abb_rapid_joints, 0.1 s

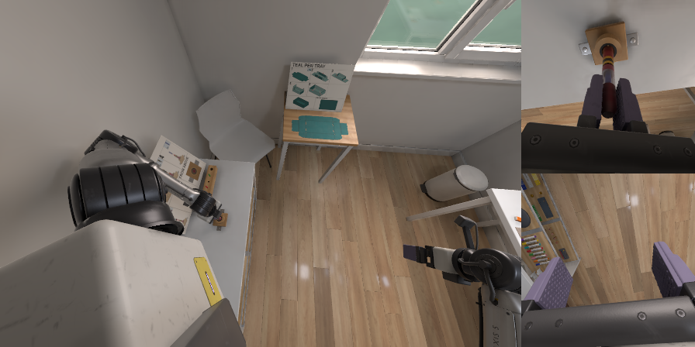R joints 59 32 -59 84 -115 90 -9, 606 -191 397, 9 15 -98, 78 -63 -2, 94. L joints -34 57 -38 126 13 -63 2, 89 306 145, 0 0 -100, 83 55 0, 16. Torso joints 708. Base. Head 60 65. Camera 190 52 955, 21 36 -91, 87 -50 0
T_ROB_R: MoveAbsJ [58.8,32.4,-58.6,84.0,-114.9,89.7,-8.6], vmax, fine, tool0;
T_ROB_R: g_MoveTo 94.0;
T_ROB_L: MoveAbsJ [-34.2,57.1,-38.0,125.6,13.2,-63.4,1.5], vmax, fine, tool0;
T_ROB_L: g_MoveTo 15.7;
Set_torso [708.3];
Set_base [0.0,0.0,0.0];
Set_head [59.9,65.1];

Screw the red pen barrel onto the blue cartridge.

T_ROB_R: MoveAbsJ [58.8,32.4,-58.6,84.1,-114.8,89.7,-8.6], vmax, fine, tool0;
T_ROB_L: MoveAbsJ [-27.4,61.0,-47.5,125.4,12.3,-62.0,-20.4], vmax, fine, tool0;
T_ROB_L: g_MoveTo 9.3;
Set_base [-0.1,-0.1,0.0];
